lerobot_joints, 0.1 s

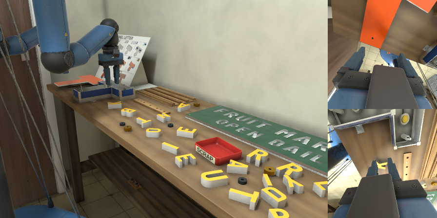R joints -2 -7 119 1 -111 -58, 380 -201 95, 0 1 -100, 87 -50 0, 30. L joints -4 9 102 0 -111 -14, 479 187 103, -1 0 -100, -31 -95 0, 94. Torso joints 743. Base. Camera -595 -892 360, 86 40 -32, 41 -91 -1
{"right_j1.pos": -2.5, "right_j2.pos": -7.2, "right_j3.pos": 118.6, "right_j4.pos": 0.6, "right_j5.pos": -111.2, "right_j6.pos": -57.6, "right_grip.pos": 32, "left_j1.pos": -4.2, "left_j2.pos": 8.6, "left_j3.pos": 102.0, "left_j4.pos": -0.2, "left_j5.pos": -111.1, "left_j6.pos": -13.9, "left_grip.pos": 100, "t1.pos": 742.7, "forward.pos": 0.0, "left.pos": 0.0, "turn_left.pos": 0.0}

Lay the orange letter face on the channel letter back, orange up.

{"right_j1.pos": 9.3, "right_j2.pos": -6.6, "right_j3.pos": 118.0, "right_j4.pos": 0.0, "right_j5.pos": -111.2, "right_j6.pos": -69.5, "right_grip.pos": 32, "left_j1.pos": -4.7, "left_j2.pos": 17.7, "left_j3.pos": 89.3, "left_j4.pos": 0.3, "left_j5.pos": -107.2, "left_j6.pos": -18.8, "left_grip.pos": 100, "t1.pos": 742.7, "forward.pos": -0.1, "left.pos": 0.0, "turn_left.pos": 0.0}
